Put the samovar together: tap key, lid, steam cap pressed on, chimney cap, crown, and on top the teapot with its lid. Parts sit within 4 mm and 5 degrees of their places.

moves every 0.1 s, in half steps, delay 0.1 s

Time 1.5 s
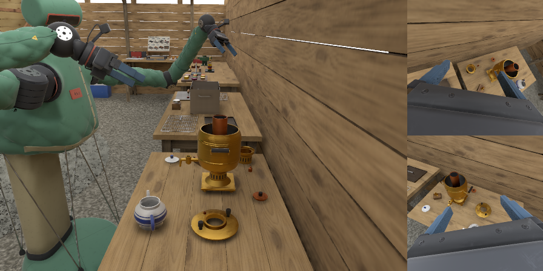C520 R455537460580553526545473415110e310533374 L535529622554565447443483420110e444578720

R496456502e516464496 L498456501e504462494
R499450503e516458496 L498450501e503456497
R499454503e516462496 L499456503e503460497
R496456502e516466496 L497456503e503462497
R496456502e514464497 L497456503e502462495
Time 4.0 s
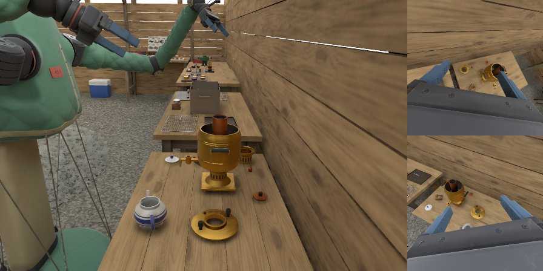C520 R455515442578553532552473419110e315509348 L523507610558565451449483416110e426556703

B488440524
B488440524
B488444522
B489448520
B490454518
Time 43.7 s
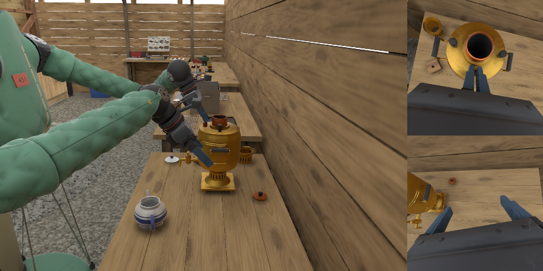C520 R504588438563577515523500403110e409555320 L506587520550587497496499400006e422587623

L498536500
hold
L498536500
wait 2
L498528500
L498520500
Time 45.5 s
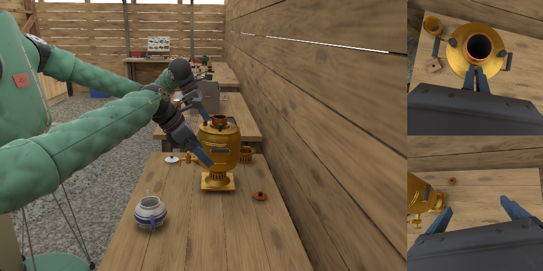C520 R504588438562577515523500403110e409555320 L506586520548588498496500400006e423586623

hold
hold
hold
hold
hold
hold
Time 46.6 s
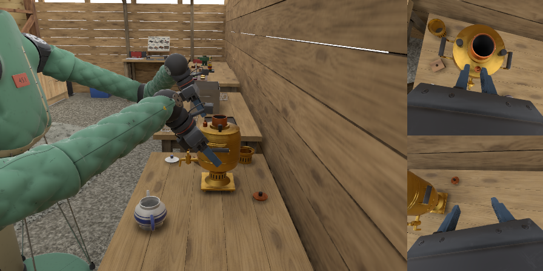C520 R513594445559578519530501405061e415558325 L504581524550586498496500400025e422585626

R579550567497484505500 L524508603501500494540
R576550564499484504500 L528516601499500492540
R579552565498482502500 L530520600499500492540
R579554565498482502500 L530522598501500492540
R579552565497482505500 L532520600501500492540
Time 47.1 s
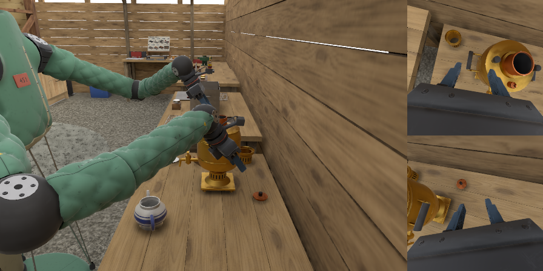C520 R534608462553581526544500410046e431567342 L511585550555583497496500400065e408583642

R577554565497482505500 L533524602499500492540
R577552565496482503500 L532526600499500492523
R576552564496484503500 L532522598501500492500
R574554562497484505500 L531522596501500492500
R563560568499484504500 L530520588501500492500
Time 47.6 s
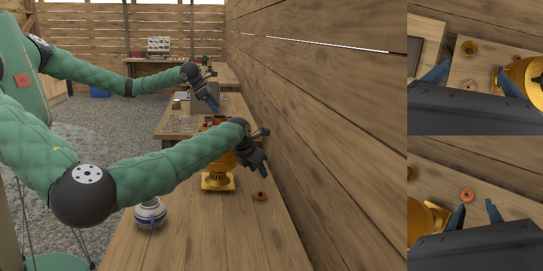C520 R557625480543584532559500420046e448574368 L522592579561579497495500400110e392581656

R545566571496482503500 L524518579499500494500
R516574568496482503500 L519512560499500494500
R492572558496486503500e523516571 L513506538
R484558533498492500500e516504544 L505502515502500498500
R490538514e513496528
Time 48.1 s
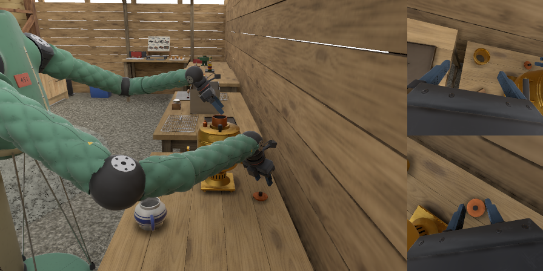C520 R562642496536587535569500428046e454578384 L527596592564577496495499400110e387581660

R494522501e508500521
R496510501e508502521
L498496498
hold
hold
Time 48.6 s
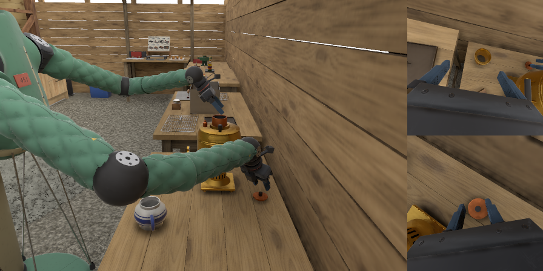C520 R561647497536586535570500428046e456576386 L527596593564577497495500400110e386581660

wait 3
R497498496 L499496496
R497498494500498500500 L499496494
hold
R499496496
L497496496
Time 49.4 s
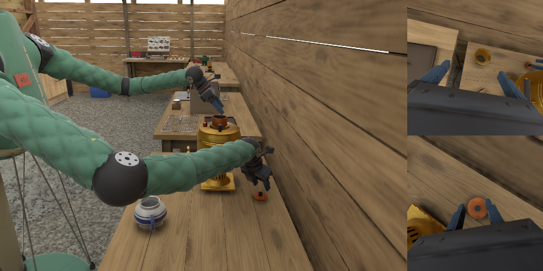C520 R561647496536586535570500429046e456576385 L527596592564577497495500400110e387581660

hold
R498502498
R498518498e506506521
R497534496500502502500e507508525
R499532496e507508525
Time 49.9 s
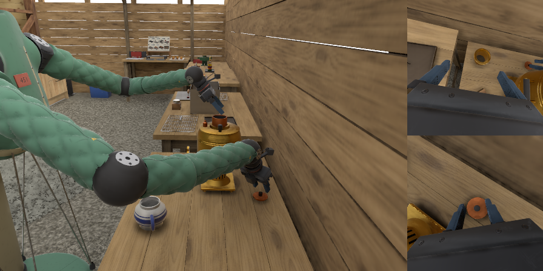C520 R561650496536587535570500429046e456576386 L527596592564577497495500400110e387581660

R500522498e504508524
R498508498
L498496498
hold
R498496498500500498460
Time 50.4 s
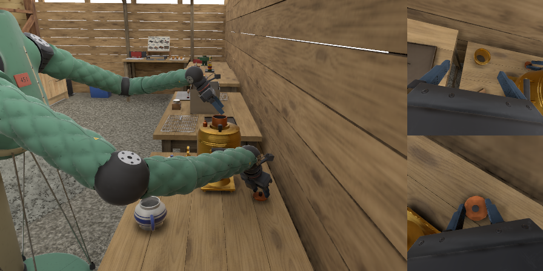C520 R561654496535587535570501428046e456577387 L527596592564577497495500400110e387581660

R498496498500500500460
R498498498500500500460
R500496500500500500480
hold
hold
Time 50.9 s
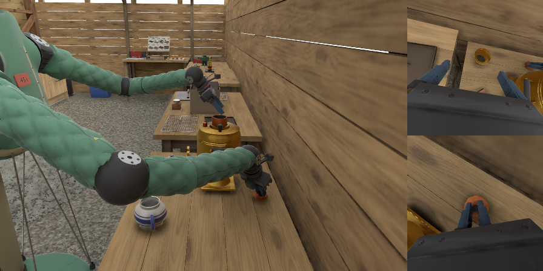C520 R561654496536587535570500428014e456577387 L527596592564577497495500400110e387581660

hold
hold
R499476496
R501452496
R511422496500504500500
R516402497500506500500
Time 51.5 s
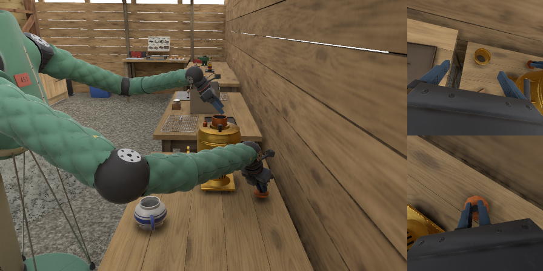C520 R562649495536587535569500428014e456575386 L527596592564577497495500400110e387581660

R514390498500508500500
R504388501500508500500e517452503
R487388506500508500500
R472390513500508500500
R458398518500510500500
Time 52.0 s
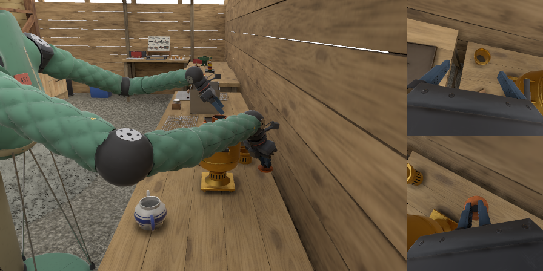C520 R563621496538587532564500423014e459562383 L527596592564577497495500400110e387581660

R453398521500510500500
R451398521500510500500
R451400523500510500500
R450400525500510502500
R446402526500510502500e513462514
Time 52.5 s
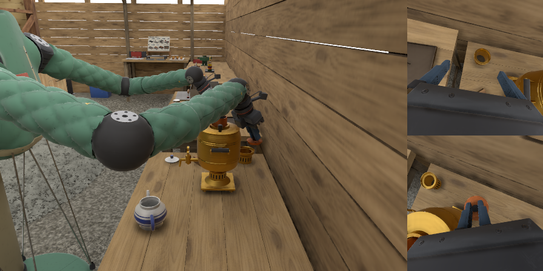C520 R550593503541587528556500417014e461550379 L527596592564577497495500400110e387581660

R438410529500510500500e513462516
R431416535500510500500e514466522
R424432542500510500500e515474528
R419442545500510500500
R419468545500508500500
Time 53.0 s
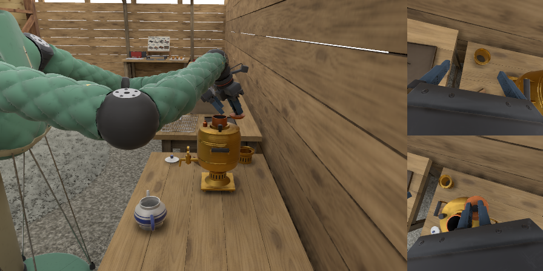C520 R534575512544587524549500413014e463542381 L527596592564577497495500400110e387581660

R423486544500508502500
R446510530
R472518513500502500500
R490516502
R494508499
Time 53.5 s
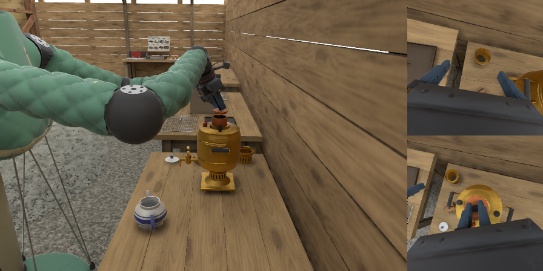C520 R521575520545587522545500410014e465541386 L527596592564577497495500400110e387581660

hold
hold
hold
hold
R498504498
R497512496
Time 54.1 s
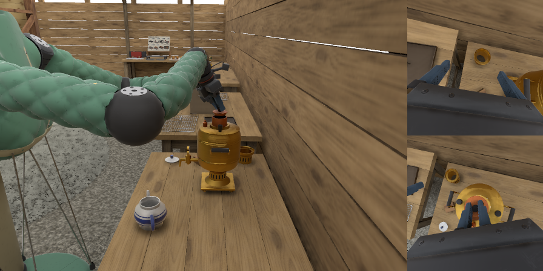C520 R520576521545587522545500411014e465542387 L527596592564577497495500400110e387581660

R497512496
R497508496502502500500
R496508499
R496510499500500500500
hold
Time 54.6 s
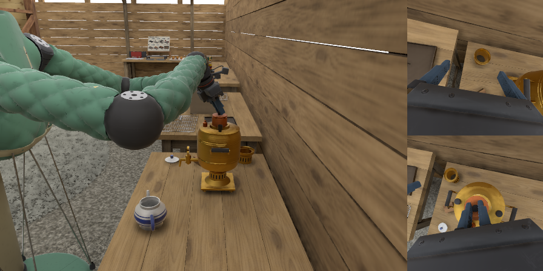C520 R520580521545587522544500410014e465544386 L527596592564577497495500400110e387581660

hold
hold
R500498498500500500518
hold
hold
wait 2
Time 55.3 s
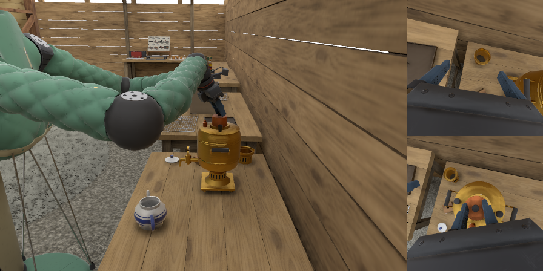C520 R520580521545587522544500410032e465544386 L527596592564577497495500400110e387581660

hold
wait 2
R491476494 L513512492
R483458483 L530530485
R465468453502504498500 L550550473500498498500
R452494425501508496500 L563564466
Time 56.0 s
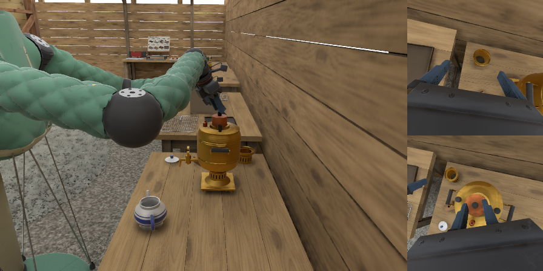C520 R517575517545586522543500410032e463542382 L533603589564576497496500400110e391585655

R445520408503510495500 L571572463
R445534408504508497540 L571574465
R445544408502508498540 L569578467502498498500
R445546410500508498540 L568582470
R448546412502510498540 L556580474e543528435
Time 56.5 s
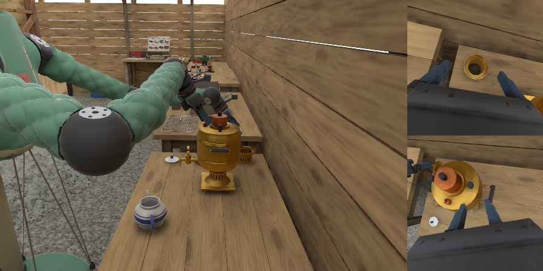C520 R504583496550584520537500407051e454546364 L549621582565576498497500400110e401592643

R448546412501510496540 L543578478500500498500e535524443
R447550408501510496538 L524560488
R447550410501508496500 L509540494
R448550412502508498500 L502520500
R448548414500508498500 L500510500
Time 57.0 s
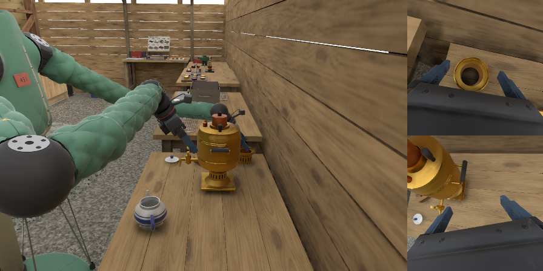C520 R491596473554582517529501404110e437551342 L558637578565576498497500400110e406598633

R451546419499508496500
R456542427499508496500
R466532445502506498500
R477520463
R489508482500502500500
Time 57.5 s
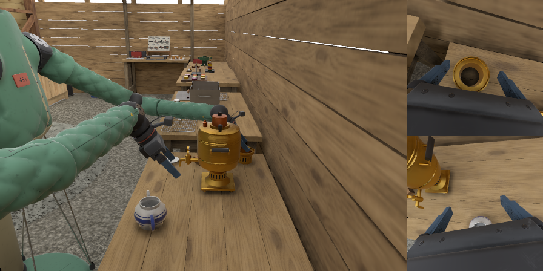C520 R480607454557581514523501403110e418553326 L558638578566575498497500400110e406598632

hold
hold
hold
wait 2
L497496505
R497496505 L497496507
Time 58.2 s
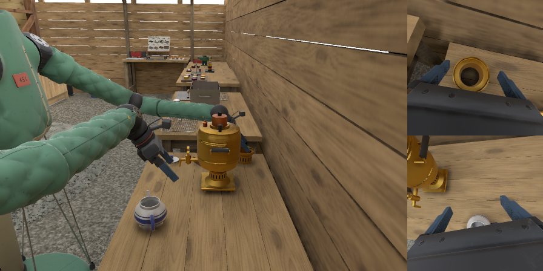C520 R479608453557581514522501403110e415553324 L558638577566575498497500400110e407598632

hold
hold
R498498502
hold
L496502501
L498516500
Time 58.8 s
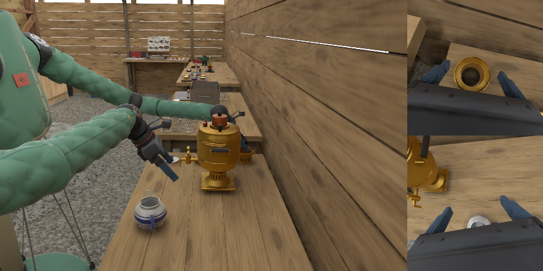C520 R479608453557581514522501403110e416553324 L558638578566575498497500400110e406598633

L498528502498500500500
L498534502
L496530503
L496524501
L498512500
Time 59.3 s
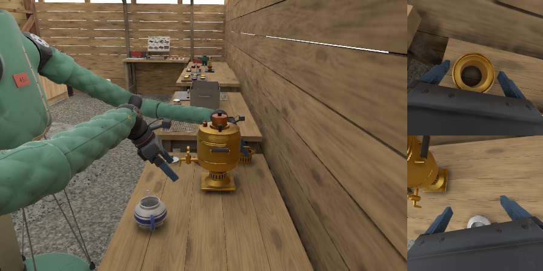C520 R479608453557581514522501403110e416553324 L557646578565576497497499400110e405601631

hold
hold
L498496502500500498460
L498496502500500498460
L498498502500500500460
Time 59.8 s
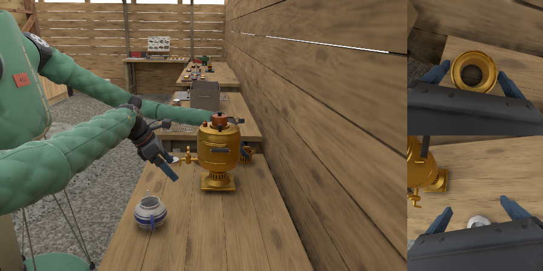C520 R479608453557581514522501403110e416553324 L558647578566575497497499400110e405602631

L498496500500500500460
L498498500500500500490
L498498500500500500490
L498498500500500500490
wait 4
L498476500
L496452499
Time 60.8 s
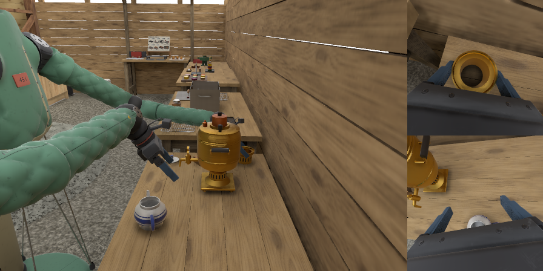C520 R479608453557581514522501403110e416553324 L557646578566575498497499400092e405601631

L491422496500502500500
L484408489
L480392481500504500500
L477394472
L474394466500504500500
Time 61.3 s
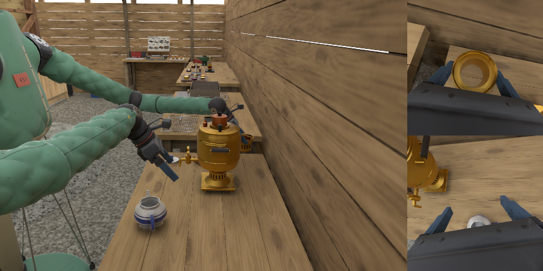C520 R479608453557581514522501403110e416553324 L555626575566575496495500400092e406596635

L473398460500504500500
L472402456498504500500e523470502
L467406449498504500500
L464408446500504500500
L463408442500504500500
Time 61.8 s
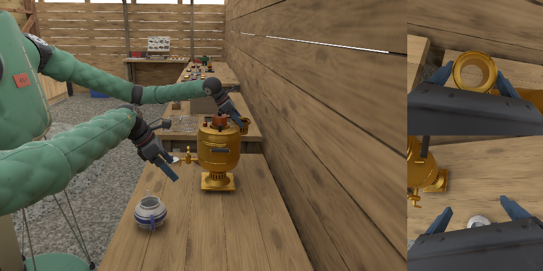C520 R479608453557581514522501403110e416553324 L546599562565575494491499400092e411587638

L463414442500504500500
L463416440500504500500
L460414436500504500500
L458418438500504500500
L458420434500504500500
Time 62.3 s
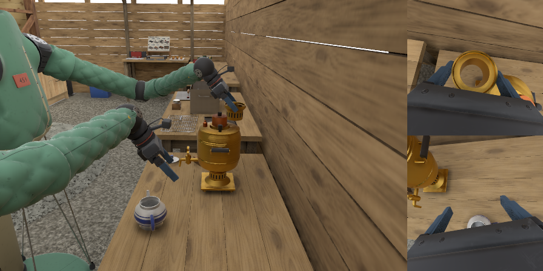C520 R479608453557581514522501403110e416553324 L538580547565575492488500401092e416582635

L455422433500504500500
L455430429498506500500
L452440423
L451458421500504500500
L456480427500504500500
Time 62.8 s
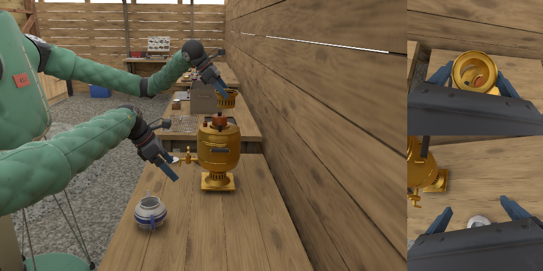C520 R479608453557581514522501403110e416553324 L526562528565575489485499401092e425577628

L469502453
L481512475
L493512493
L495508497
hold
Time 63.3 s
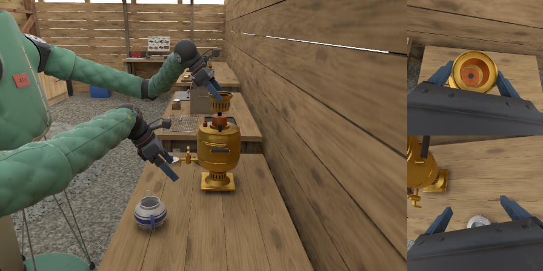C520 R479608453557581514522501403110e416554325 L521564519564576488483499401092e428578623

hold
hold
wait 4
L496498503
hold
hold
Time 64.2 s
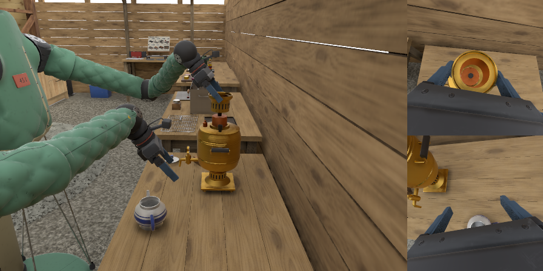C520 R479608453557581514522501403110e416554324 L521564519564576488483499401092e428578623

hold
L497498505
L497502507
L497508507
L497516505
L498526502
L498536500
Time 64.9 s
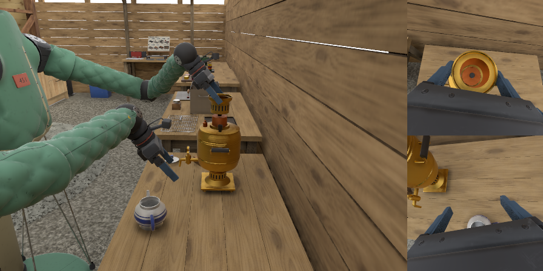C520 R479608453557581514522501403110e416554324 L520567520564576488483499401092e426580623

L496540503
L496542503
L498532502
L496522501
L496512501
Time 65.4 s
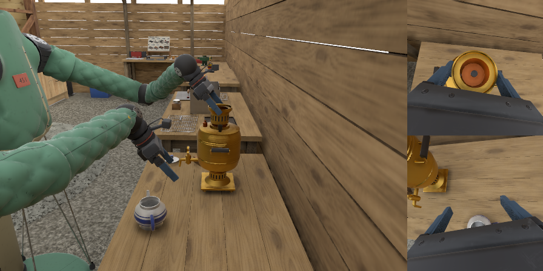C520 R479608453557581514522501403110e416554324 L521577520565575488483499401092e423585624

hold
L498498502
hold
L498498502500500500516
hold
hold
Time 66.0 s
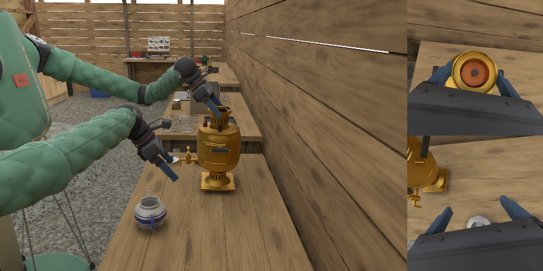C520 R479608453557581514522501403110e416554325 L520579520565576488483499401092e423586624

hold
hold
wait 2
R484512503500492500482 L488476502
R470530505500484500500 L473458509
R450552507498474500500 L448454528500498500500
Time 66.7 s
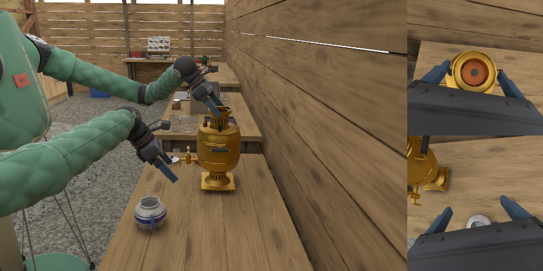C520 R478610454556581516526501403099e415554324 L519576520565576488483499401108e423585625

R437566509498468500500 L428468550500496502500
R428568509500470502500e471510483 L421496571501494504500
R430564504500474502500 L424524585501494504500
R452548503500484500500 L435544589501492504500
R474536503 L443554589501492506500
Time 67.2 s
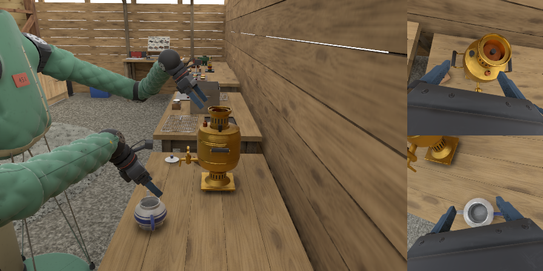C520 R462626455550582529548501412092e407556320 L502575535564577491487499401108e412584638

R492520501500498500500 L449558588501494506500
R496510501 L451558588501494504500
L447558589501492504500
L446556585501492504500
L446560587501494504500
